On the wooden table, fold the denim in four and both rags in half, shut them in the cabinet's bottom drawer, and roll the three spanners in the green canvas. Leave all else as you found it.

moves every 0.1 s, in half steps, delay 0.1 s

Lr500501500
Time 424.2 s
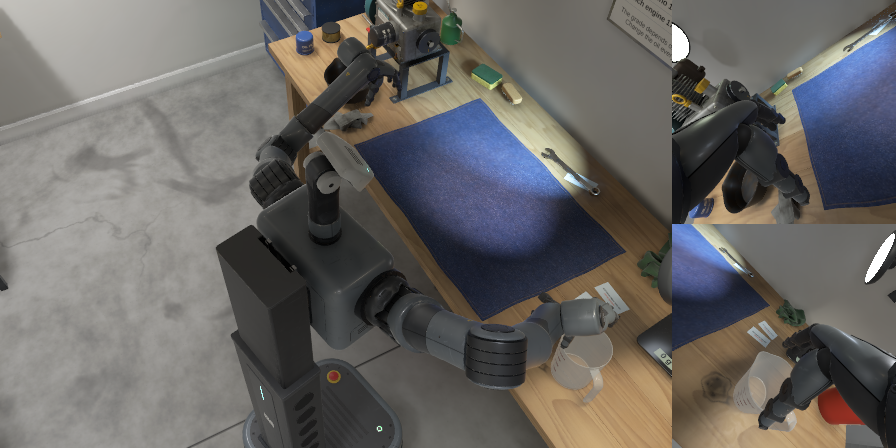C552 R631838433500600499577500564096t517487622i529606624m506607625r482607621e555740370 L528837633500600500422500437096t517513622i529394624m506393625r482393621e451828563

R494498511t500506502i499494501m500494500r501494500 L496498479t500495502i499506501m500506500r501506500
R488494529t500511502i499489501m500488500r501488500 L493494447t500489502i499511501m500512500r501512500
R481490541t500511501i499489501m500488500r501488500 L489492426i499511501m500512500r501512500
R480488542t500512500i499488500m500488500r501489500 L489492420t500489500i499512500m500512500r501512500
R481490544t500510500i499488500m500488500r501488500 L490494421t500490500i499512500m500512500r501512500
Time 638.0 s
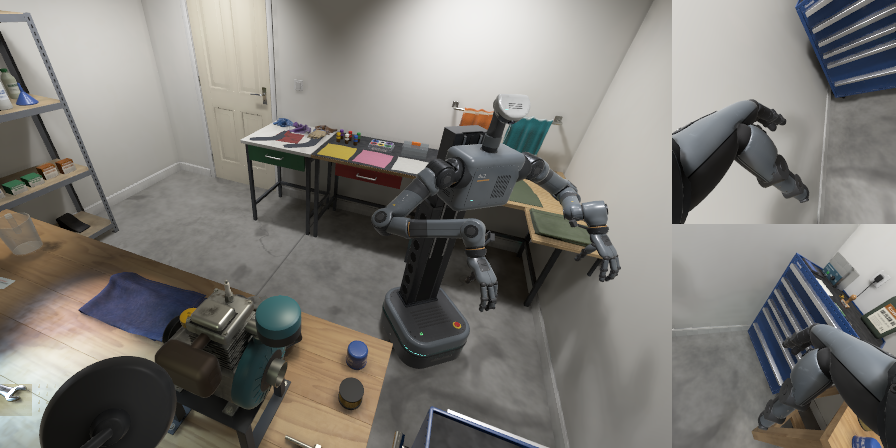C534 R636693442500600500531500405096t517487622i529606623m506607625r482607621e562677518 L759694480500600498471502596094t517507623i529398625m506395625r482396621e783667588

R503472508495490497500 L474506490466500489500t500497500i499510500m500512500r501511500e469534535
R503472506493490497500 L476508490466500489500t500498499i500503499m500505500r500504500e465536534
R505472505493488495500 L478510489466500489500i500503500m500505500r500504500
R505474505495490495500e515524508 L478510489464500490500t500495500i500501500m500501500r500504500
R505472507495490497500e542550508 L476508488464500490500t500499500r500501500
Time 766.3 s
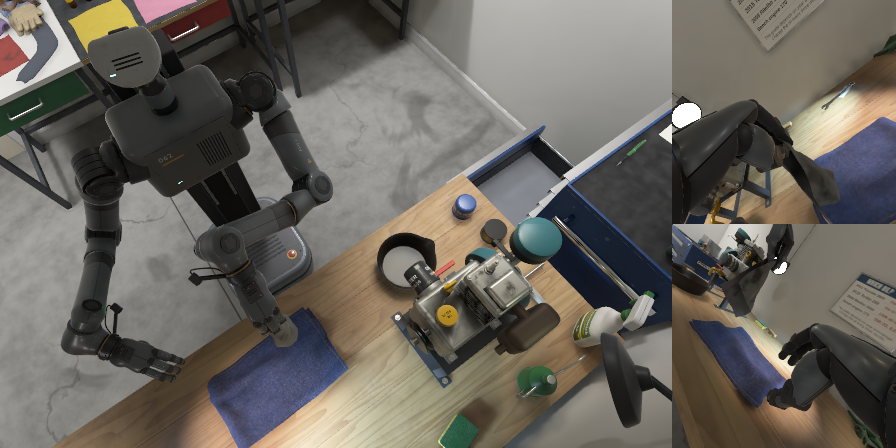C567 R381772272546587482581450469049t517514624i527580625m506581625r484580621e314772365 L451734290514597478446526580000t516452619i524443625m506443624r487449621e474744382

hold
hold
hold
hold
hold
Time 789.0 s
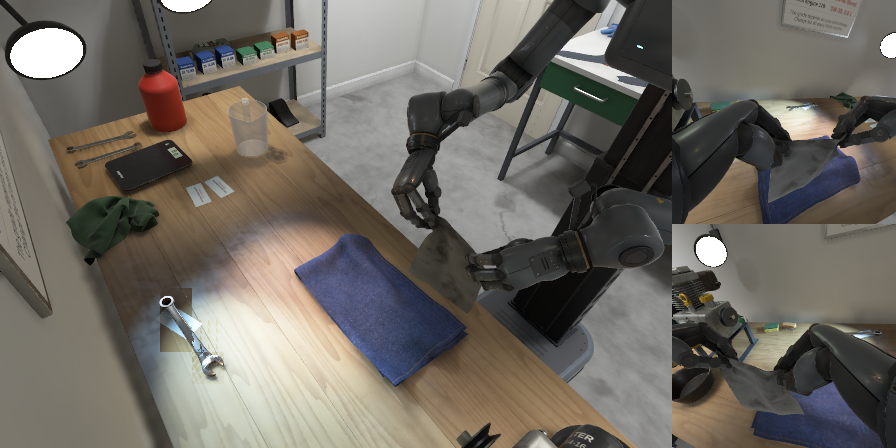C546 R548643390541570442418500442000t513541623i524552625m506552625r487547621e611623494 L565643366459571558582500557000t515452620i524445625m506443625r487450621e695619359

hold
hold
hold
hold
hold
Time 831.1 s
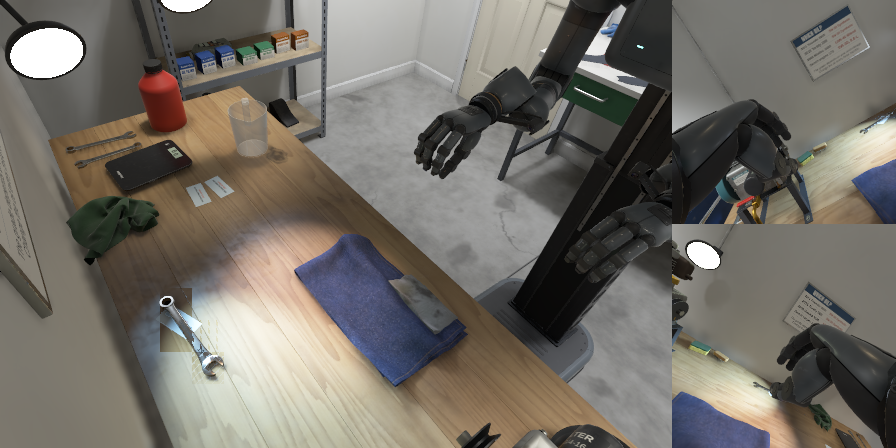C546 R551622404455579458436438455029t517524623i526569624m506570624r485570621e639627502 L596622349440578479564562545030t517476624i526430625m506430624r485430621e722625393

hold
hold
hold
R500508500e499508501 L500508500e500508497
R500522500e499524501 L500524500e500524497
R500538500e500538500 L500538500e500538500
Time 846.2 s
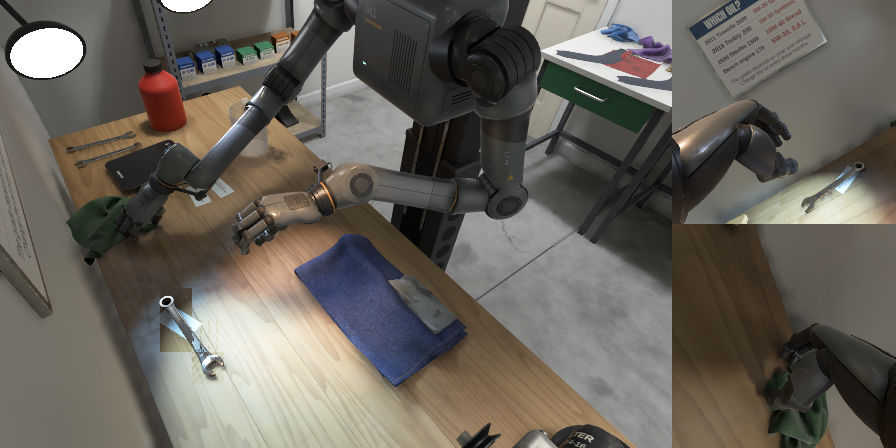C546 R378705439462590519446495416051t517513623i527581624m506581624r484581621e467639513 L463647380440578482566561543030t517476624i526430625m506430624r485430621e592650418

Rt502520497i499489499m500495499r500496500
Rt502521496i499488498m500493499r500497500
Rt502524493i499484497m500490498r500495500
Rt501516495m500491499r501493500
Ri499491499m500492499r501493500
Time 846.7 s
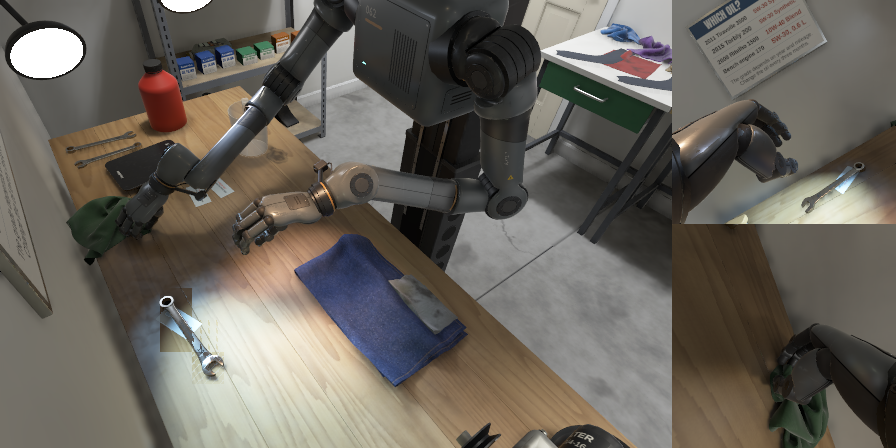C546 R378705439462590519446495416010t519541618i525564622m506571623r485573621e467639513 L463647380440578482566561543030t517476624i526430625m506430624r485430621e592650418

Rt500506499i499493499m500493500r501494500
Rt500506499i500494499m500494500r500494500
Rt501509497i499492498m500493499r500494500
Rt501511496i499491497m500493499r500494500
Rt502512494i499489496m500494498r500495500
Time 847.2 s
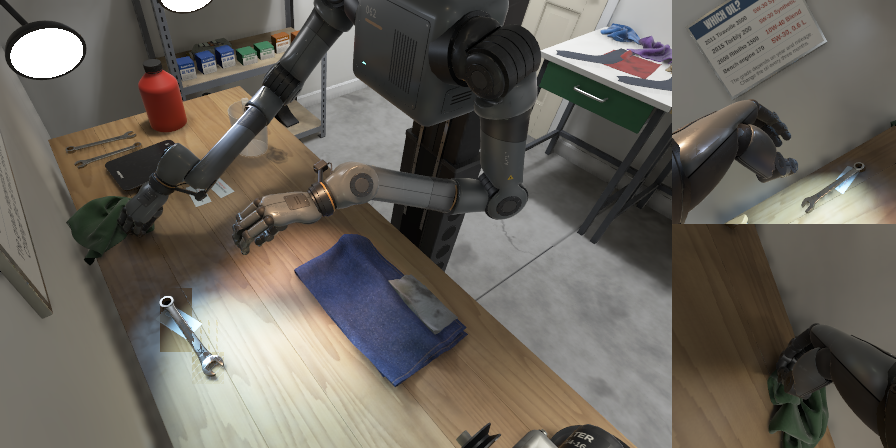C546 R378705439462590519446495416000t518549617i525558622m506561622r486563621e467639513 L463647380440578482566561543030t517476624i526430625m506430624r485430621e592650418

Rt502515493i499486495m500494498r500496500
Rt503516492i499486495m500493498
Ri499485495r500498500
Rt503517491i499485494m500492498r500498500
Rt503518490i499484493m500491497r500497500
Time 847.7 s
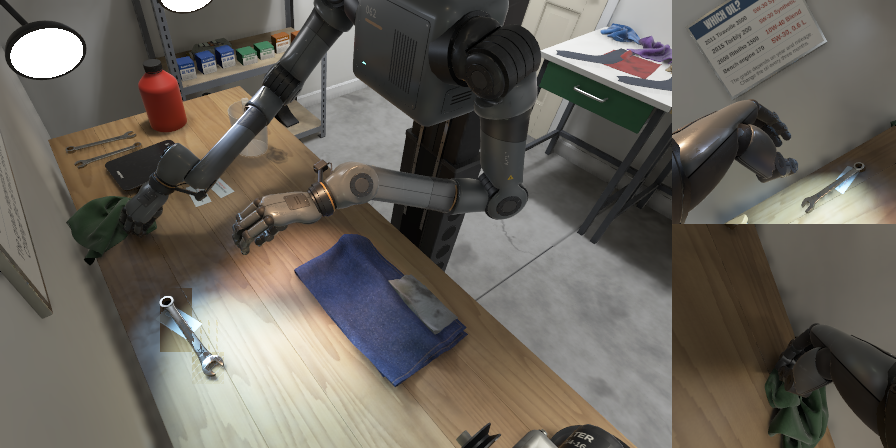C546 R378705439462590519446495416000t518550618i524557623m506559623r486558621e467639513 L463647380440578482566561543030t517476624i526430625m506430624r485430621e592650418

Ri499484493
Rt504519490i499483493m500491497r500498500
Rm500491496
Rm500490496r500499500
Rt504520489i499482492r500498500
hold
Rm500489496
hold
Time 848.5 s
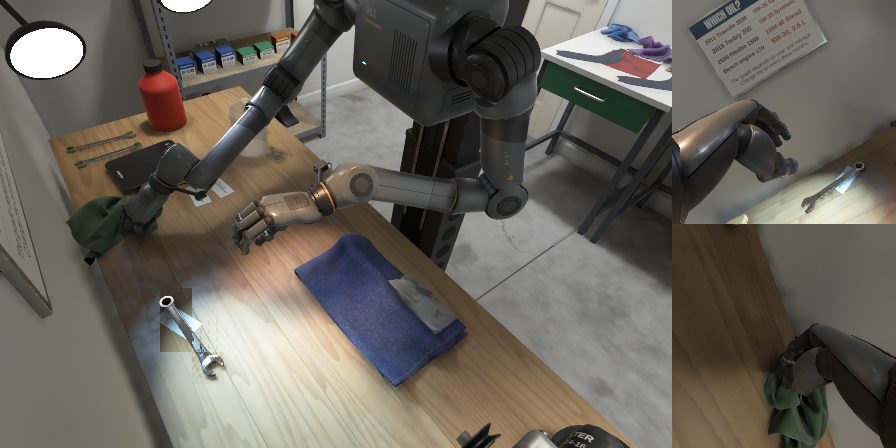C546 R378705439462590519446495416000t517550619i524556624m506559624r487553621e467639513 L463647380440578482566561543030t517476624i526430625m506430624r485430621e592650418

Rt504521488
Rm500489495
hold
Rt503516492i499485494m500491496r500499500
R501496501t502509496i499489496m500493497
R503474500494502497500t501504499i499492497m500495498
R507452499490506495500
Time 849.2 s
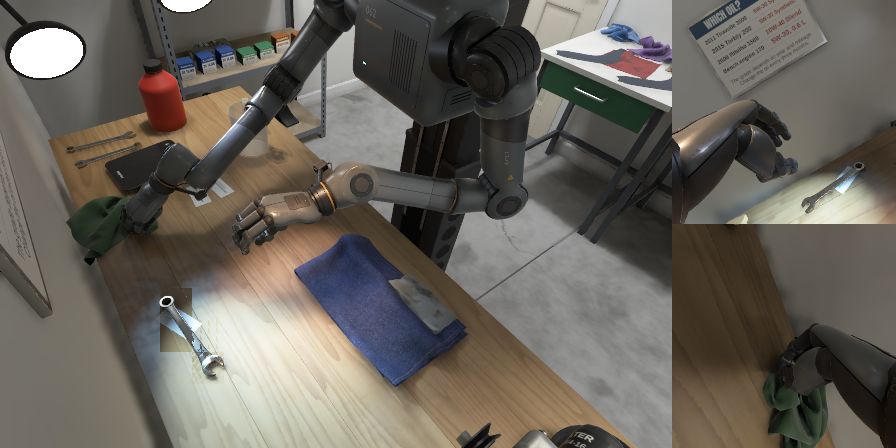C546 R378705439462590519446495416000t518550619i524557624m506558625r487553621e467639513 L463647380440578482566561543030t517476624i526430625m506430624r485430621e592650418

R510440499489508494500t501505498m500494497
R510438499489508494500t501507497i499490496
R508438500489506494500t501508497
R509438497489506494500
R507440499489506494500t501509496i499489496m500494497
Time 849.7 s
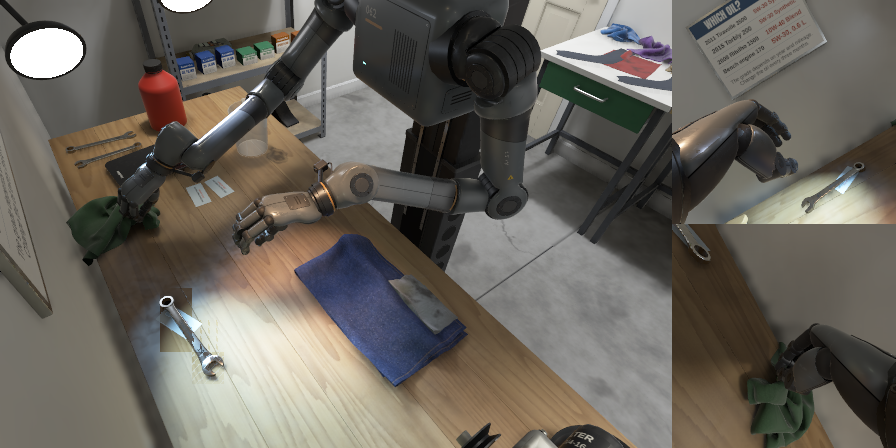C546 R381690438467594512440489421000t518548620i524557624m506558625r487552621e467639520 L463647380440578482566561543030t517476624i526430625m506430624r485430621e592650418

R510442499489506494500t501510496
R516442496490506495500m500493497
R520442495490506495500t502511495i499488495
R523442495492506497500t502512495i499487495
R523444495492506500500t502513494m500492496r500499500
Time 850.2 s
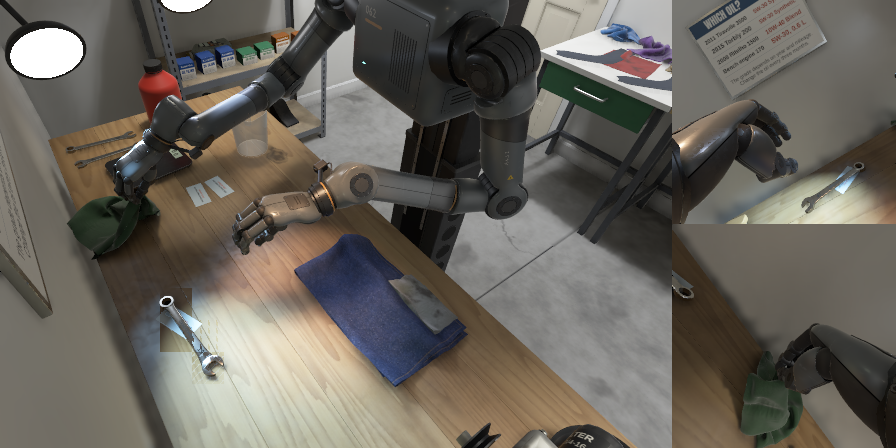C546 R385674437472596504435484426000t518549620i524557624m506558625r487552621e468639523 L463647380440578482566561543030t517476624i526430625m506430624r485430621e592650418

R523444495492506500500i499486494
R524444494492506497500t502514493m500491496
R524442494492506497500t502515493i499485494
R523442495490506498500t503515492
R523444495490506498500t503516492
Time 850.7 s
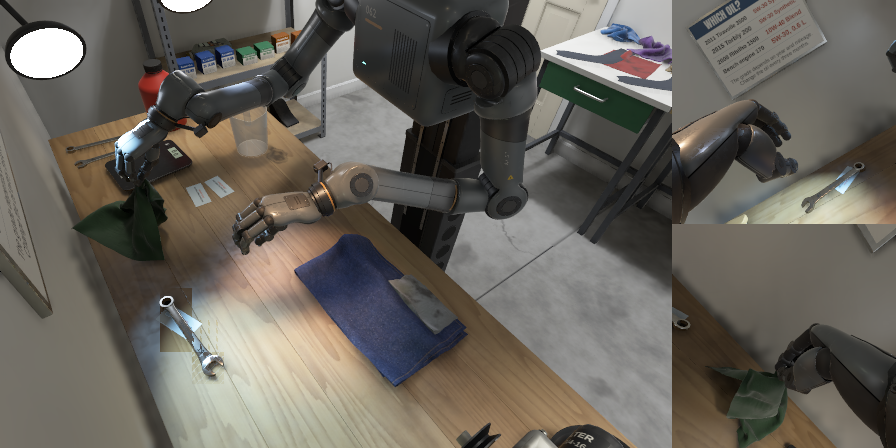C546 R391658436474596497431479431000t517549620i524556624m506558625r487551621e469640524 L463647380440578482566561543030t517476624i526430625m506430624r485430621e592650418

R523444495493506498500t503517491i499484493m500490495e497498497
R523444492493506498500e495496494
R524442494493506498500t503518490e497500491
R531446495493506498500t503519490i499483492e500502492
R537448496494504500500m500489495
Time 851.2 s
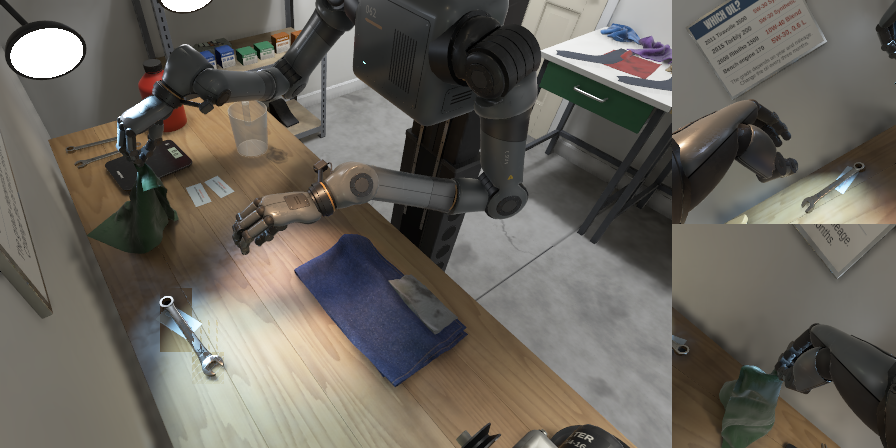C546 R398643434474596491427474437000t517549620i524556625m506558625r487551621e469640523 L463647380440578482566561543030t517476624i526430625m506430624r485430621e592650418

R540450496496502501500t504520489i499482492
R541450497494502500500
R541450497494502500500t504521488
R540450496496502501500i498481491
R540452496496502501500t504522487m500488494
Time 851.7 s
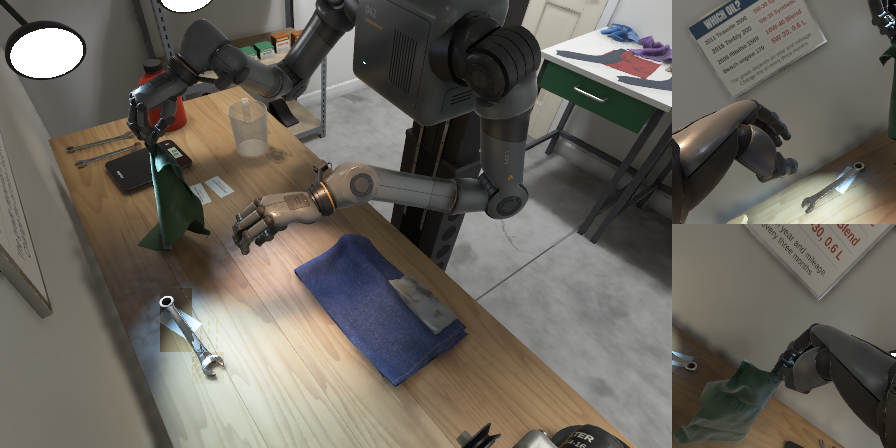C546 R408629433474595486425471441000t517549620i524556624m506558625r487551621e470641521 L463647380440578482566561543030t517476624i526430625m506430624r485430621e592650418

R540452496496502501500t504523487
R540452496494504500500i498480491
R541450497t505523486
R541450497496502501500r500499500
R537454496496502501500i498480490
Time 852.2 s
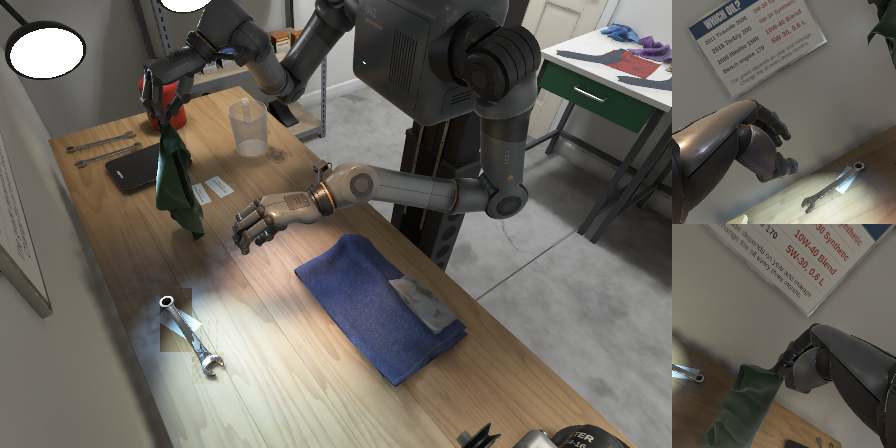C546 R419615432473595482423467445000t517550620i524556625m506558625r487551621e469640515 L463647380440578482566561543030t517476624i526430625m506430624r485430621e592650418

R524472497m500487494
hold
hold
R499500501
hold
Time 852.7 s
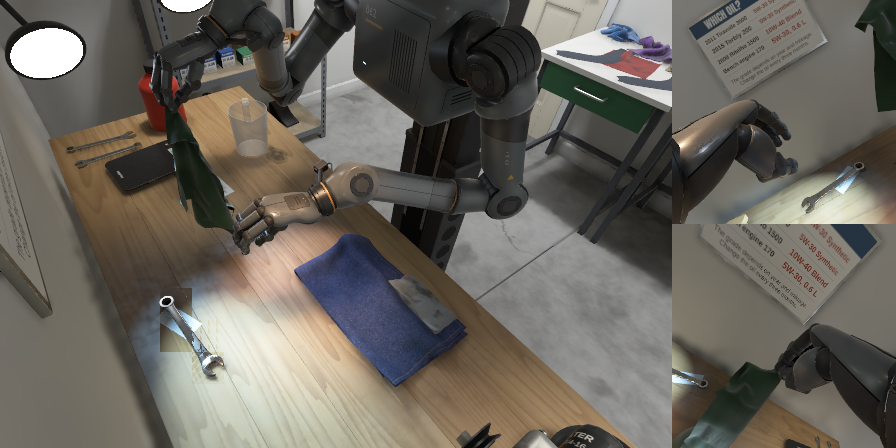C546 R424609431472594480423466446000t517551619i524556624m506558625r487550621e467639511 L463647380440578482566561543030t517476624i526430625m506430624r485430621e592650418

hold
hold
hold
hold
Rt505522487
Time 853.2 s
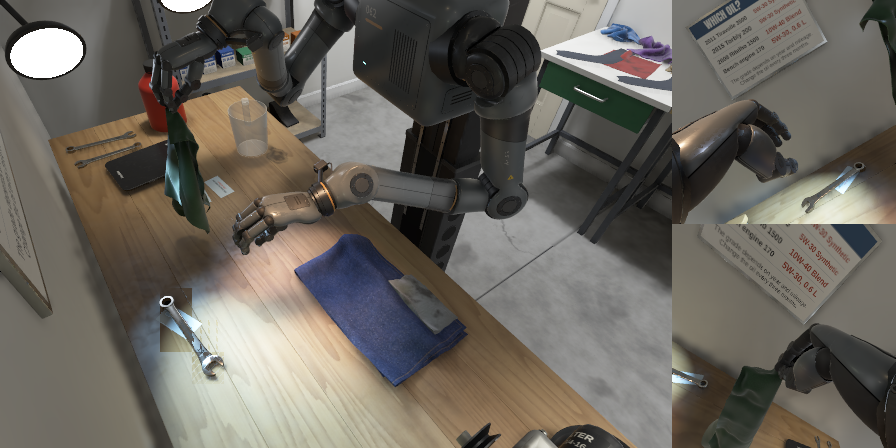C546 R424609431472594481423466446000t517551619i524556624m506557626r487550621e467639511 L463647380440578482566561543030t517476624i526430625m506430624r485430621e592650418

hold
hold
hold
hold
hold
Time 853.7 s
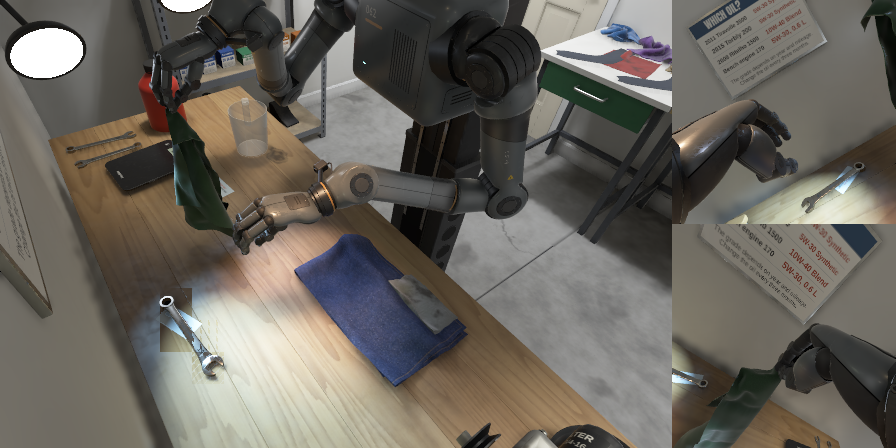C546 R424609431472594481423466446000t517551619i524556624m506557626r487550621e467639511 L463647380440578482566561543030t517476624i526430625m506430624r485430621e592650418

hold
hold
hold
hold
hold
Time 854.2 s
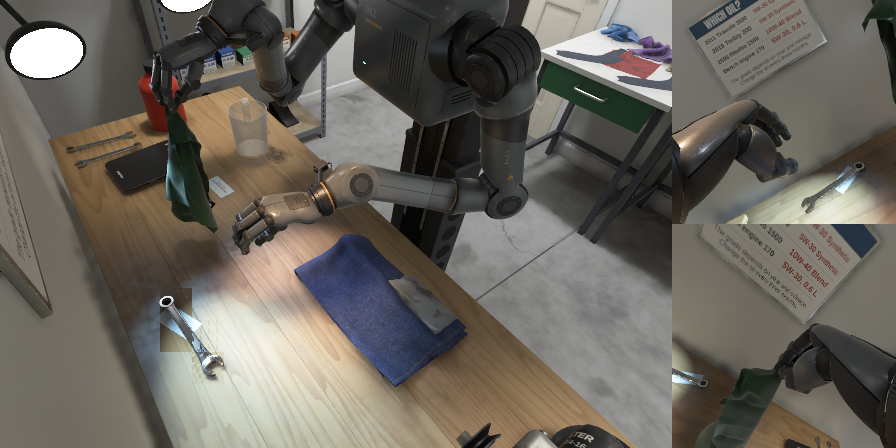C546 R424609431472594481423466446000t517551619i524556624m506557626r487550621e467639511 L463647380440578482566561543030t517476624i526430625m506430624r485430621e592650418

hold
hold
hold
hold
hold
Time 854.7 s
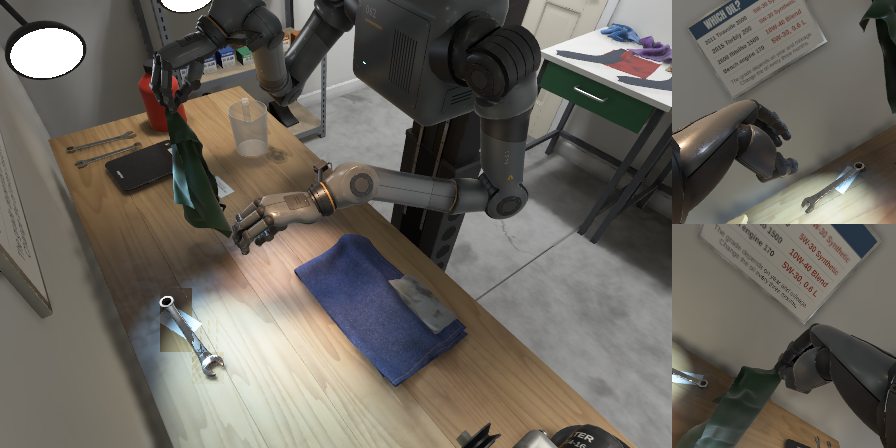C546 R424609431472594481423466446000t517551619i524556624m506557626r487550621e467639511 L463647380440578482566561543030t517476624i526430625m506430624r485430621e592650418

hold
hold
hold
hold
hold
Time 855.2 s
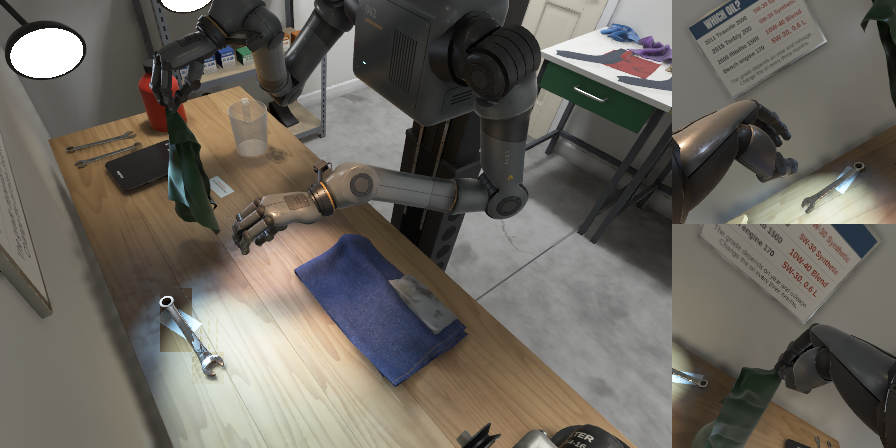C546 R424609431472594481423466446000t517551619i524556624m506557626r487550621e467639511 L463647380440578482566561543030t517476624i526430625m506430624r485430621e592650418

hold
hold
hold
hold
hold
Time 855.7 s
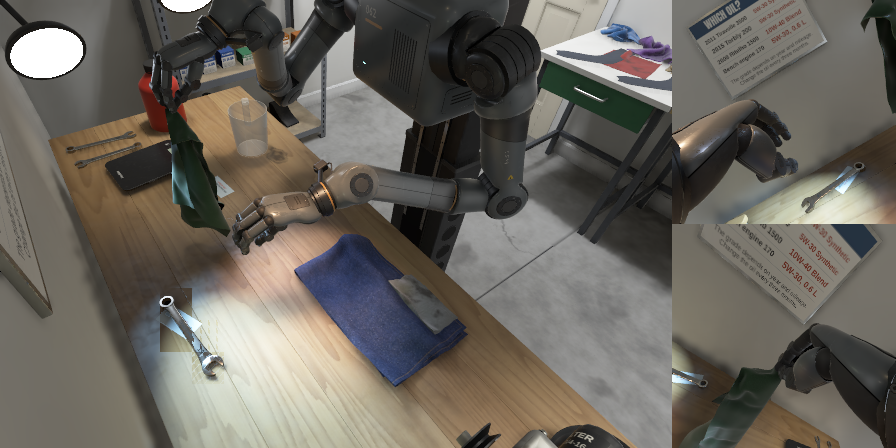C546 R424609431472594481423466446000t517551619i524556624m506557626r487550621e467639511 L463647380440578482566561543030t517476624i526430625m506430624r485430621e592650418

hold
hold
hold
hold
hold
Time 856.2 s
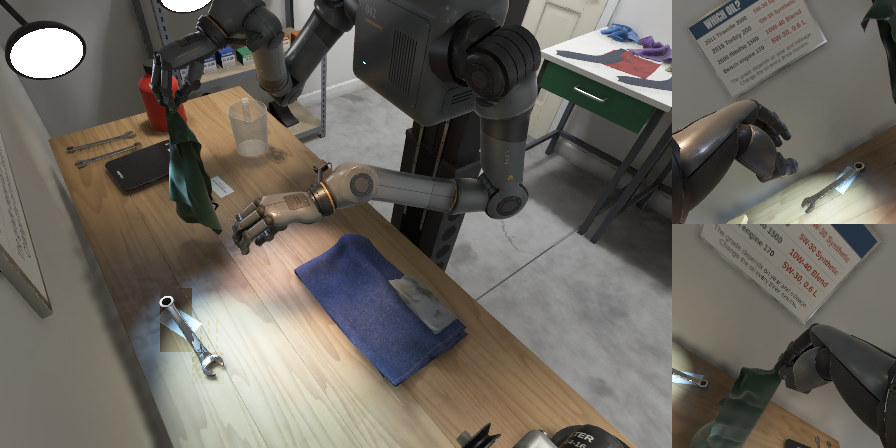C546 R424609431472594481423466446000t517551619i524556624m506557626r487550621e467639511 L463647380440578482566561543030t517476624i526430625m506430624r485430621e592650418

hold
hold
hold
hold
hold
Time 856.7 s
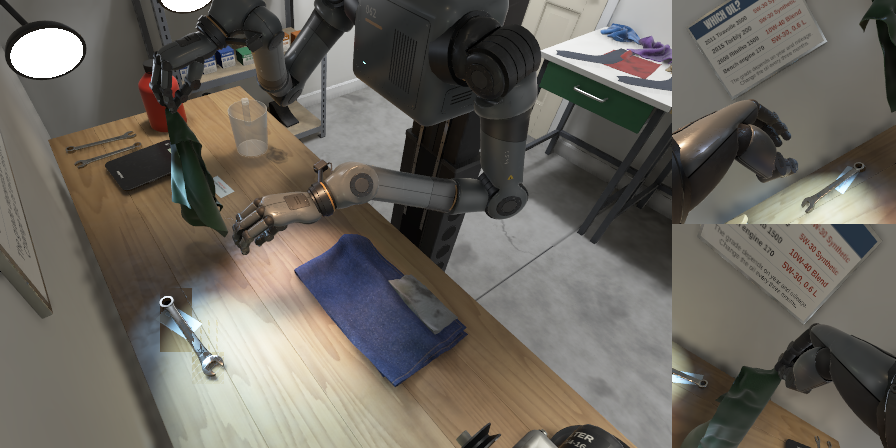C546 R424609431472594481423466446000t517551619i524556624m506557626r487550621e467639511 L463647380440578482566561543030t517476624i526430625m506430624r485430621e592650418

hold
hold
hold
hold
hold
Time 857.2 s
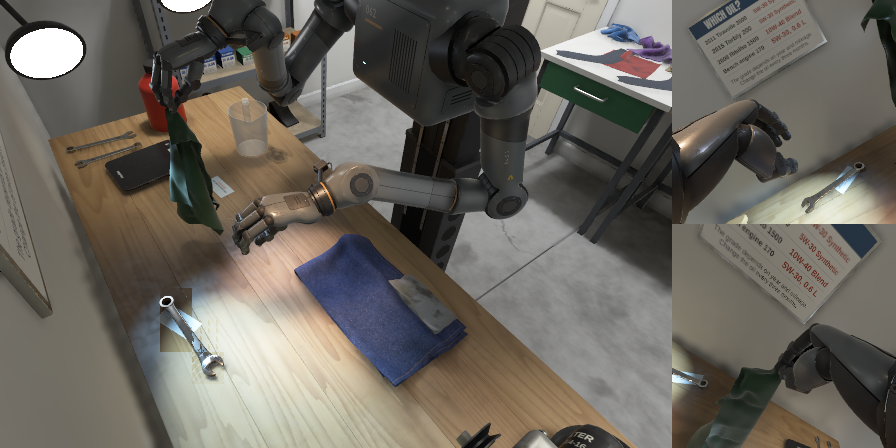C546 R424609431472594481423466446000t517551619i524556624m506557626r487550621e467639511 L463647380440578482566561543030t517476624i526430625m506430624r485430621e592650418

hold
hold
hold
hold
hold
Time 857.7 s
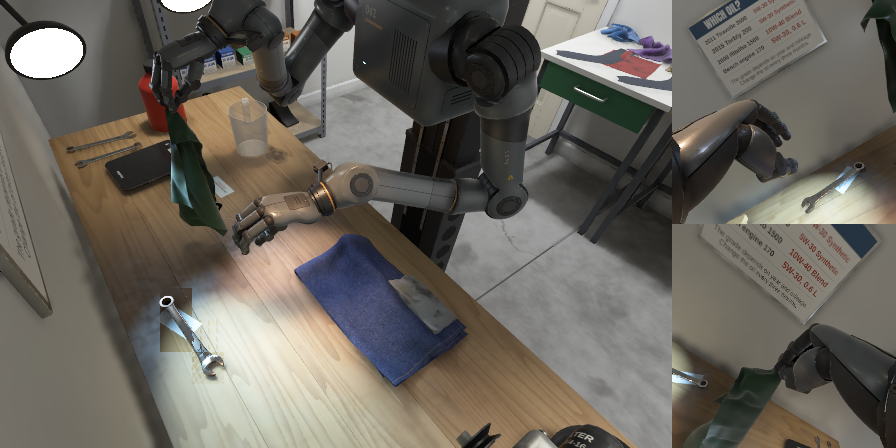C546 R424609431472594481423466446000t517551619i524556624m506557626r487550621e467639511 L463647380440578482566561543030t517476624i526430625m506430624r485430621e592650418

hold
hold
hold
hold
hold
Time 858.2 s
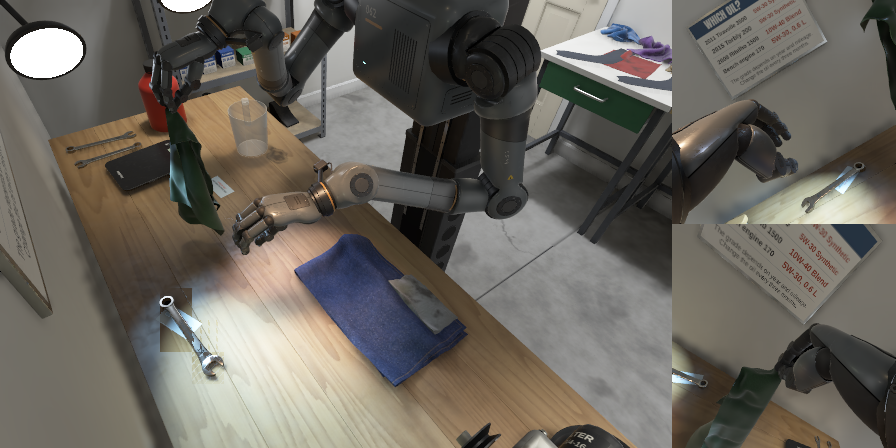C546 R424609431472594481423466446000t517551619i524556624m506557626r487550621e467639511 L463647380440578482566561543030t517476624i526430625m506430624r485430621e592650418

hold
hold
hold
hold
hold
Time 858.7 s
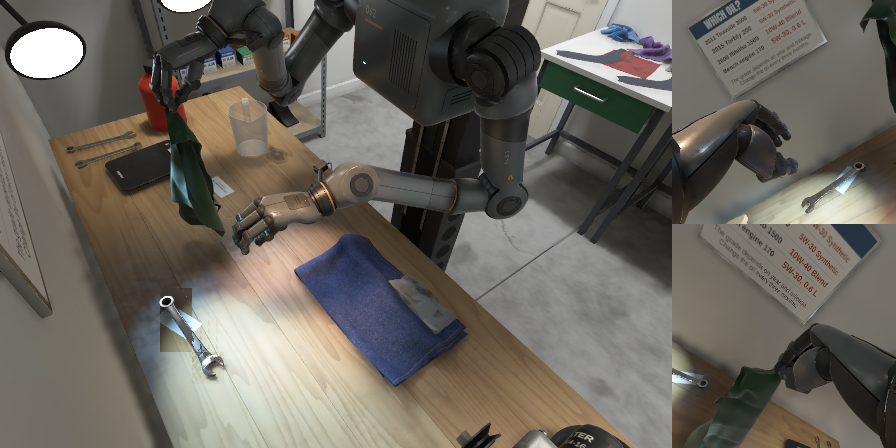C546 R424609431472594481423466446000t517551619i524556624m506557626r487550621e467639511 L463647380440578482566561543030t517476624i526430625m506430624r485430621e592650418

hold
hold
R500496500 L500496500
R500486500e499486501 L500486500e500488500
R500470500e500470503 L500472500e500470500
R500456500e499458501 L500456500e500458500
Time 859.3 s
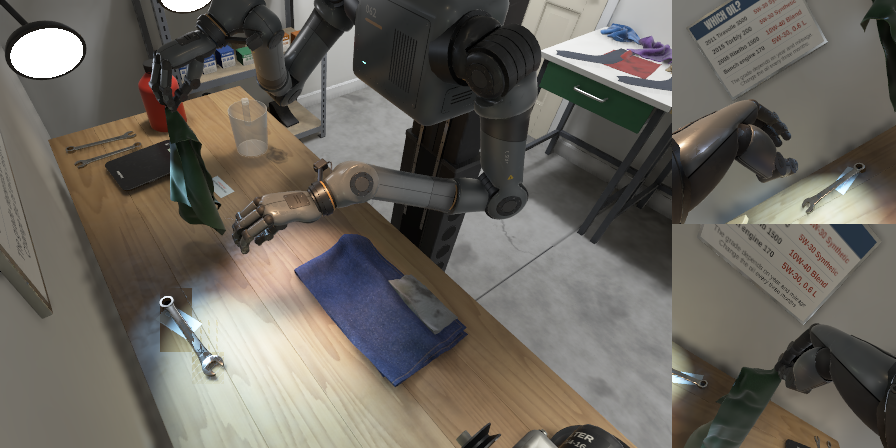C546 R424608431472594481423466446000t517551619i524556624m506557626r487550621e467638511 L463646380440578482566561543030t517476624i526430625m506430624r485430621e591649418

R501448501e496454496 L501448501e499456496
R501448501e496454496 L501448501e499458496
R500456500e499458499 L500456500e500458500
R500460500e500460500 L500460500e500458500
R500462500e501462501 L500462500e501460501
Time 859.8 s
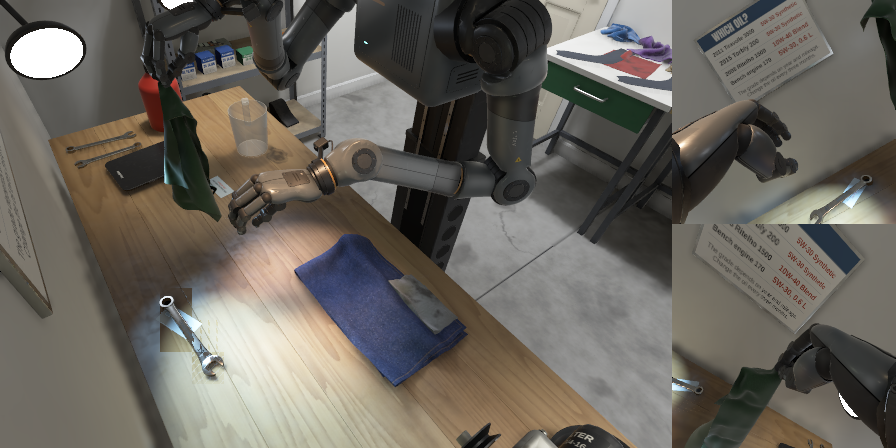C546 R424594431472594481423466446000t517551619i524556624m506557626r487550621e466624511 L463632380440578482566561543030t517476624i526430625m506430624r485430621e591635417

R500470500e507464507 L500470500e503460506
Re508480509 Le501474507
hold
hold
hold
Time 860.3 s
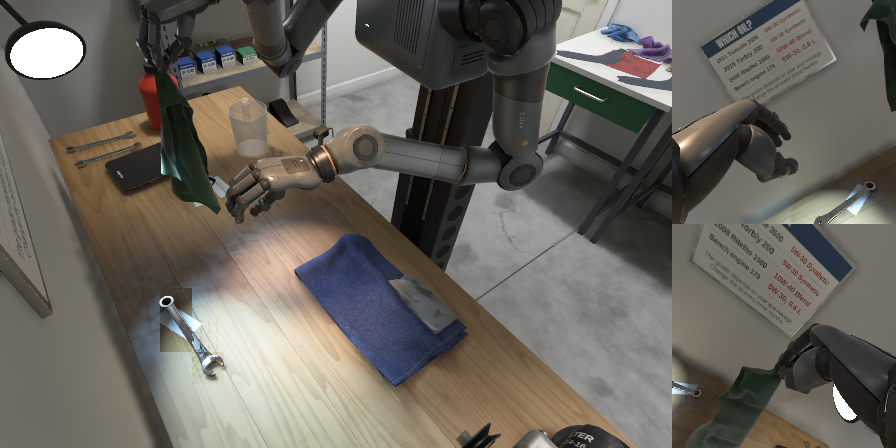C546 R424589431472594480423466446000t517551619i524556624m506557626r487550621e467619512 L463628380440578482566561543030t517476624i526430625m506430624r485430621e592630418

hold
hold
hold
hold
hold
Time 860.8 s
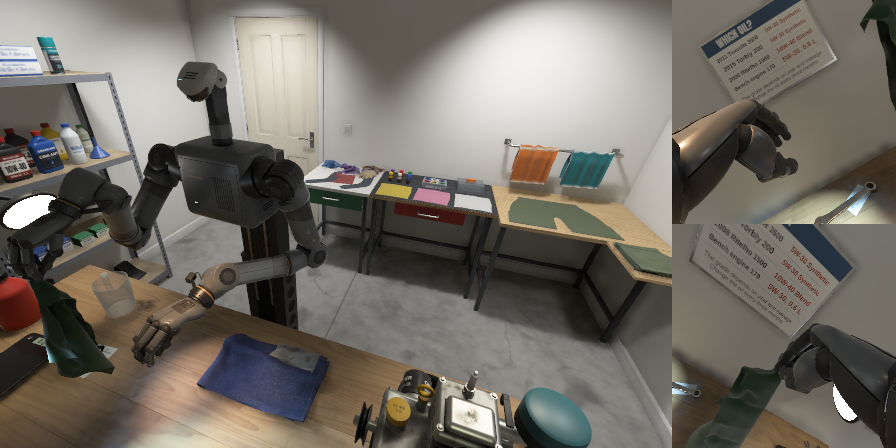C529 R337612379488594468468466412000t517551619i524556624m506557626r487550621e326642470 L398651360461578450530561573030t517476624i526430625m506430624r485430621e481653465

B496500500
B488500500
B476500500
B465500500
R506492513498500500500 B455500500
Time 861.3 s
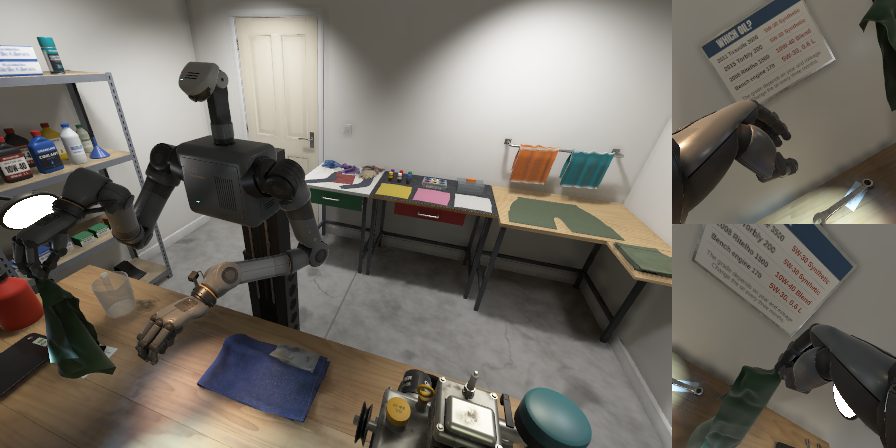C529 R338613382489594469468467411000t517551619i524556624m506557626r487550621e328642474 L400651363461578451530561573030t517476624i526430625m506430624r485430621e483653469

B448500500
B441500499
B437500499
B435500499
B434500500
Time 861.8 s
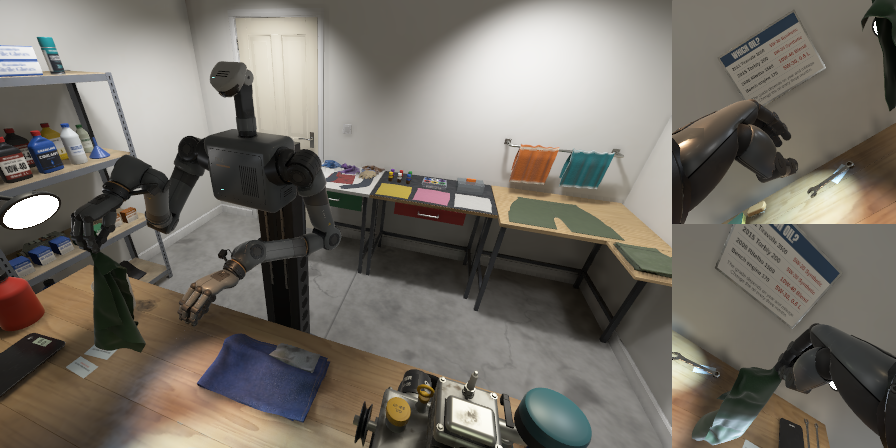C529 R350612411488594468468466412000t517551619i524556624m506557626r487550621e339642501 L411651391461578450530561573030t517476624i526430625m506430624r485430621e495653496

B435500500
B439500500
B444500500
B451500500
B460500499
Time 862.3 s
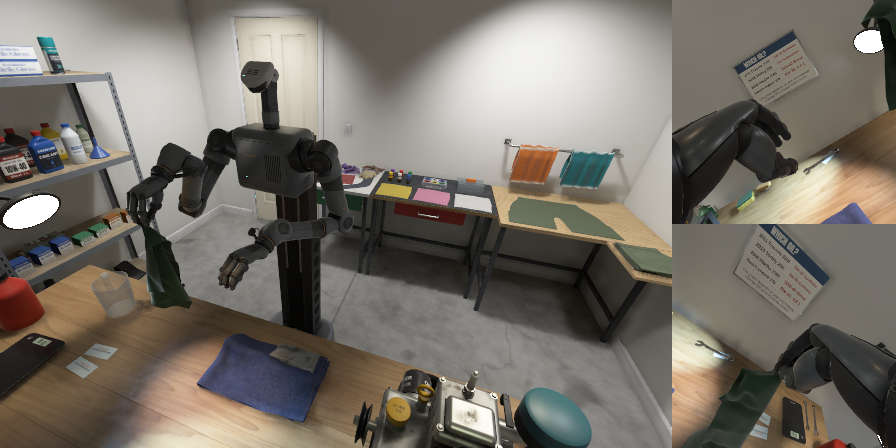C529 R364612443488594467468465412000t517551619i524556624m506557626r487550621e352642533 L425650423461578450530562573030t517476624i526430625m506430624r485430621e508653527

B470500499
B481500500
B491500500
hold
hold
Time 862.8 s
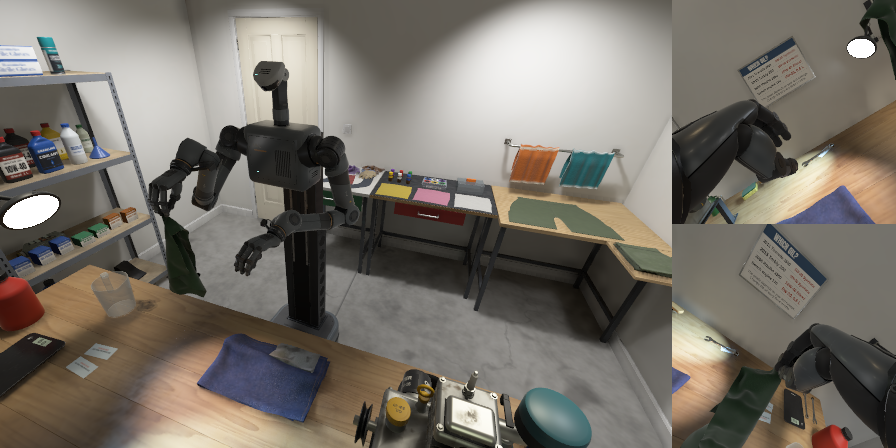C529 R369612456488594467468465412000t517551619i524556624m506557626r487550621e358642546 L430650436461577450530562573030t517476624i526430625m506430624r485430621e514653541

hold
hold
hold
hold
hold
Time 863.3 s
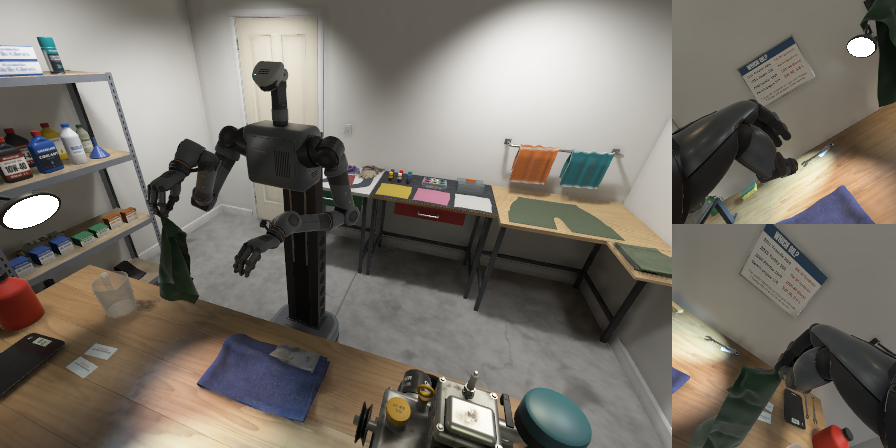C529 R369612456488594468468466412000t517551619i524556624m506557626r487550621e358642546 L430651436461578450530562573030t517476624i526430625m506430624r485430621e514653540

hold
hold
hold
hold
hold
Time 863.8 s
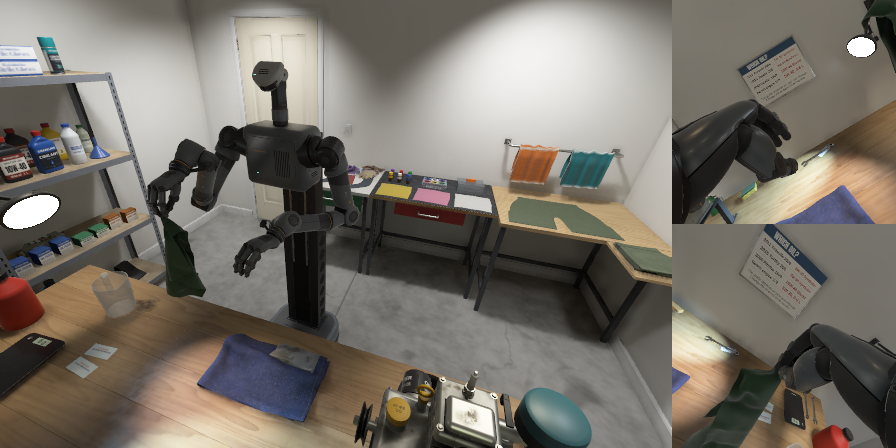C529 R369612455488594468468466412000t517551619i524556624m506557626r487550621e358642546 L430651436461578451530561573030t517476624i526430625m506430624r485430621e514653540

hold
hold
hold
hold
hold
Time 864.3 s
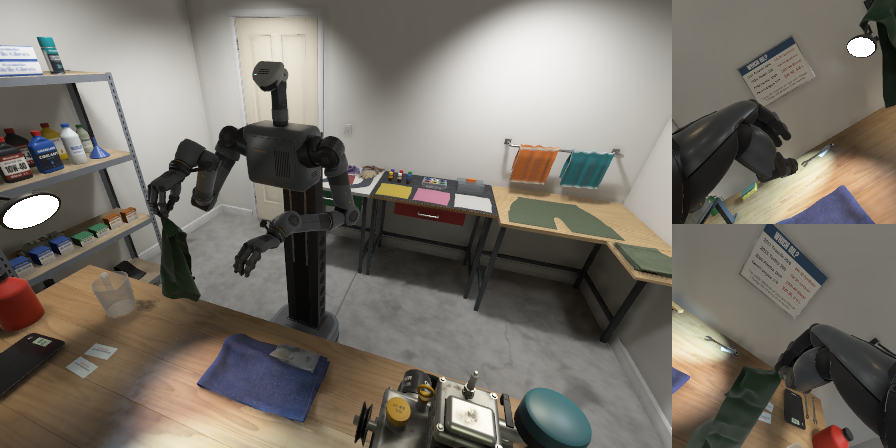C529 R369612455488594468468466412000t517551619i524556624m506557626r487550621e358642546 L430651436461578450530561573030t517476624i526430625m506430624r485430621e514653540

hold
hold
hold
hold
hold
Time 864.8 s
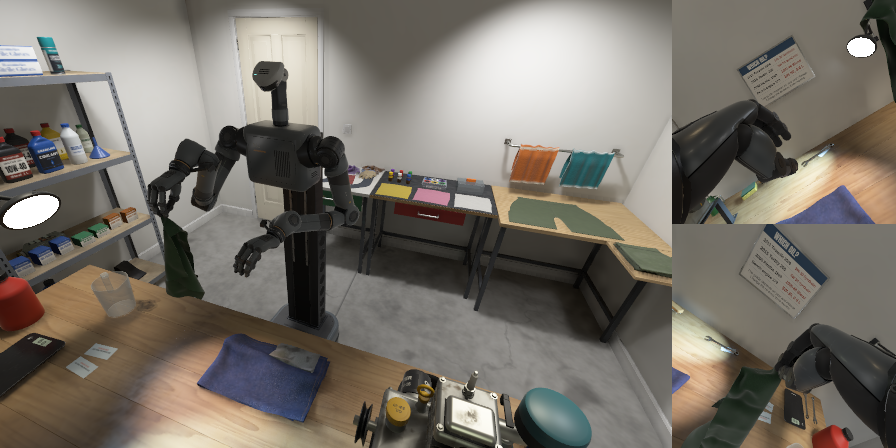C529 R369612455488594468468466412000t517551619i524556624m506557626r487550621e358642546 L430651436461578450530561573030t517476624i526430625m506430624r485430621e514653540

hold
hold
hold
hold
hold
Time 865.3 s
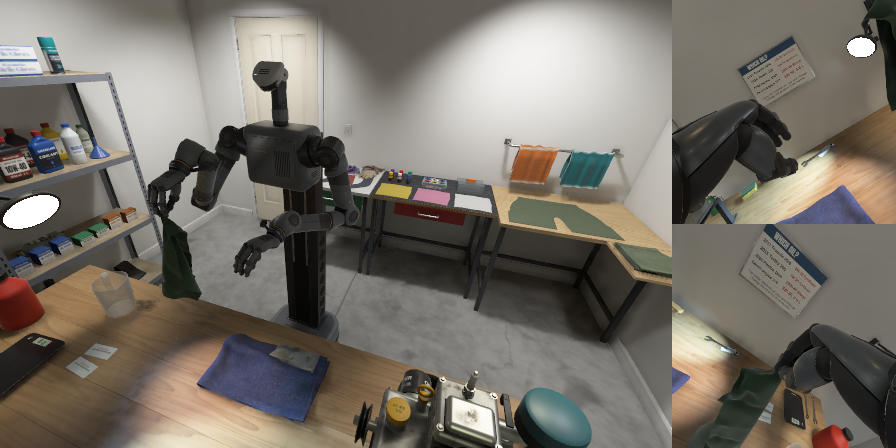C529 R369612456488594468468466412000t517551619i524556624m506557626r487550621e358642546 L430651436461578450530561573030t517476624i526430625m506430624r485430621e514653540

hold
hold
hold
hold
hold
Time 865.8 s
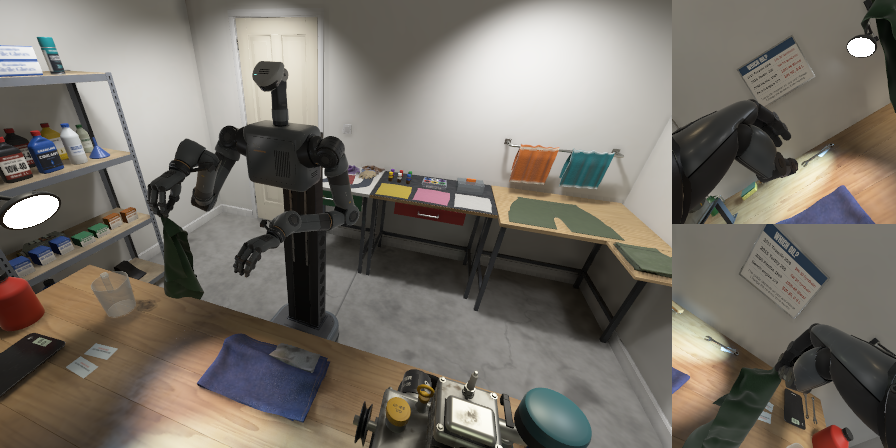C529 R369612456488594468468466412000t517551619i524556624m506557626r487550621e358642546 L430651436461578450530561573030t517476624i526430625m506430624r485430621e514653540

hold
hold
hold
hold
hold
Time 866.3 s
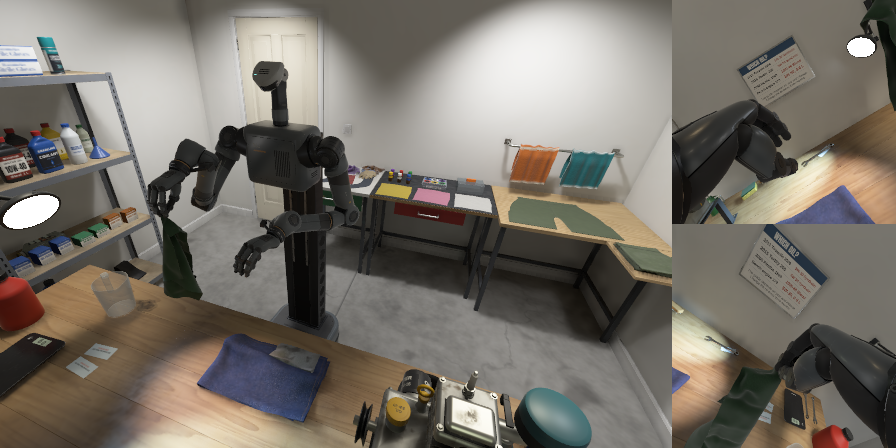C529 R369612455488594468468466412000t517551619i524556624m506557626r487550621e358642546 L430651436461578450530561573030t517476624i526430625m506430624r485430621e514653540

hold
hold
hold
hold
hold
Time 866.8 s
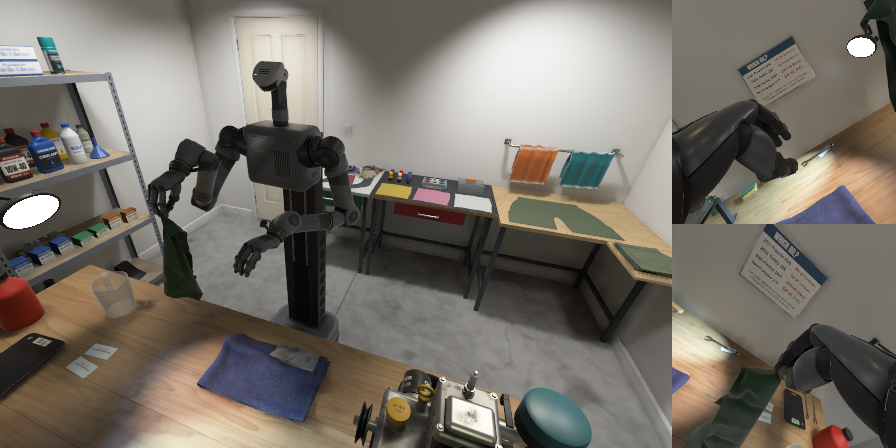C529 R369612455488594468468466412000t517551619i524556624m506557626r487550621e358642546 L430651436461578450530561573030t517476624i526430625m506430624r485430621e514653540

hold
hold
hold
hold
hold
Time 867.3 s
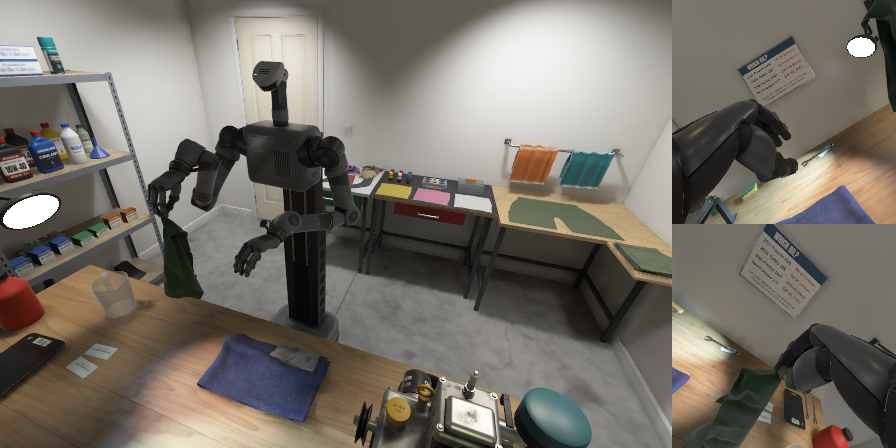C529 R369612455488594468468466412000t517551619i524556624m506557626r487550621e358642546 L430651436461578450530561573030t517476624i526430625m506430624r485430621e514653540

hold
hold
hold
hold
hold
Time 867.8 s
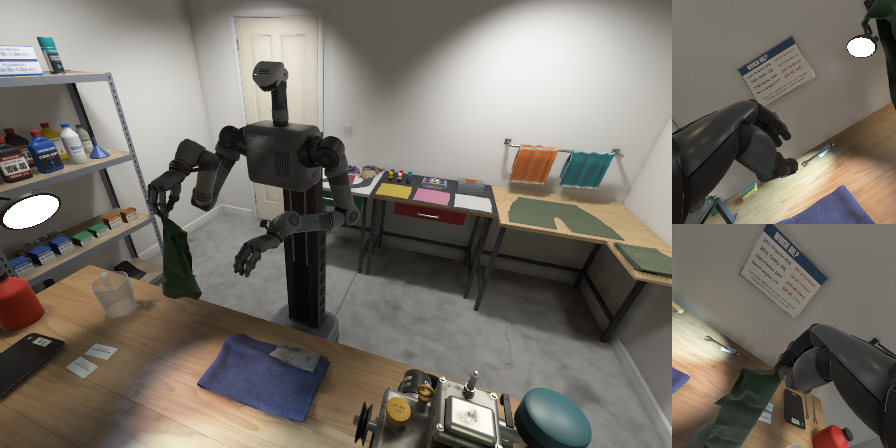C529 R369612455488594468468466412000t517551619i524556624m506557626r487550621e358642546 L430651436461578450530561573030t517476624i526430625m506430624r485430621e514653540

hold
hold
hold
hold
hold
hold
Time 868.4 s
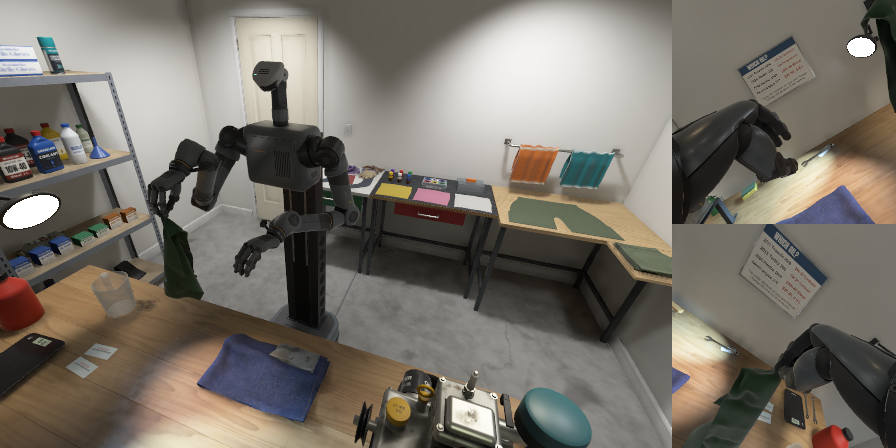C529 R369612455488594468468466412000t517551619i524556624m506557626r487550621e358642546 L430651436461578450530561573030t517476624i526430625m506430624r485430621e514653540

hold
hold
hold
L537488487502490498500
L573474476503478494500
